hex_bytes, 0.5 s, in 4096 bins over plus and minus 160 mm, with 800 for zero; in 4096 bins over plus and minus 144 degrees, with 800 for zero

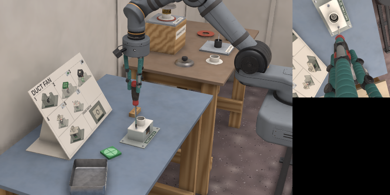R -29 727 1523, 0 100 0, 100 1 -9, 31. Base. Camera 1792, 1 45 89, 100 -2 0

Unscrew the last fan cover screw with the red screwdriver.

82B7FF8057FE800B55FFB800800800
